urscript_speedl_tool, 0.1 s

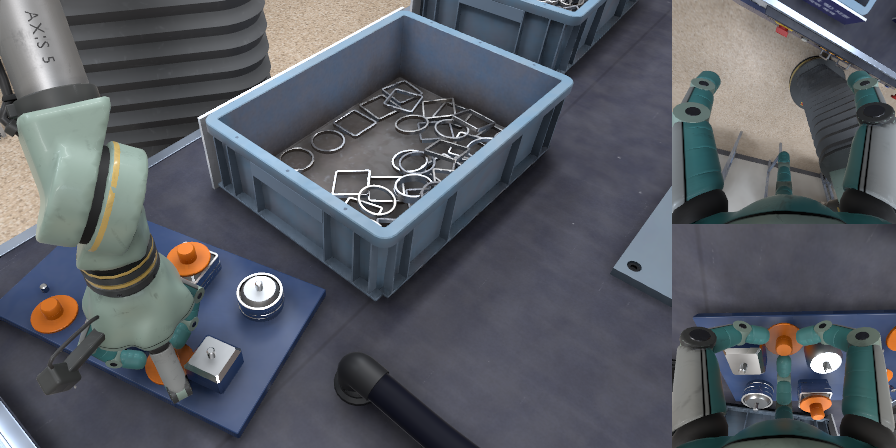R -176 519 297, 0 100 0, -55 0 84, 33, tips 0 -26 133, 20 12 132, -20 12 132. L 97 168 1255, 0 100 0, 22 0 -98, 142, tips 0 82 147, 71 -41 147, -71 -41 147. Base. Camera 546, 0 73 69, 100 0 0

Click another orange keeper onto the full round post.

speedl(in_tool([0.007, -0.004, 0.006, 0.00, 0.00, 0.00]), a=5) # right
rq_move(207) # right
set_thumb([0.000, 0.014, -0.001]) # right
set_index([0.000, 0.000, 0.000]) # right
set_middle([0.000, 0.000, 0.000]) # right
speedl(in_tool([0.000, 0.000, 0.000, 0.00, 0.00, 0.00]), a=5) # left
rq_move(0) # left
set_thumb([0.000, 0.000, 0.000]) # left
set_index([0.000, 0.000, 0.000]) # left
set_middle([0.000, 0.000, 0.000]) # left
set_base([0.000, 0.000, 0.00])
